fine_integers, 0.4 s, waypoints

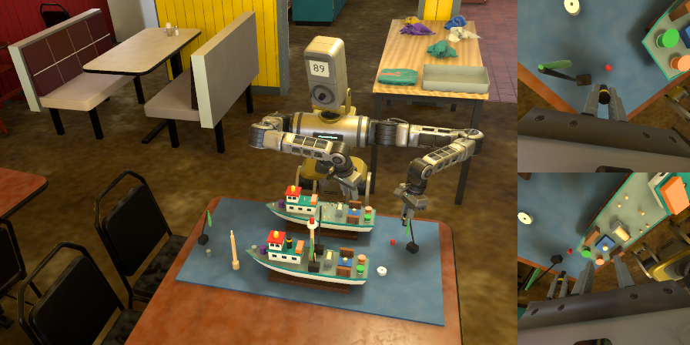R 328 117 200, -24 18 -95, -57 -82 -2, 35. L 334 316 121, 10 -13 -99, -82 -57 -1, 16. Base. Camera 1723 229 1212, -80 -26 -55, -27 96 -6
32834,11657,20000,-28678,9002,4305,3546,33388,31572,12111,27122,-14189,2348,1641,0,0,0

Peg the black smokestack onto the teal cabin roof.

40934,43,23416,-29404,8618,2970,3546,32320,18279,17056,24996,-17179,2128,0,-11,-1,0
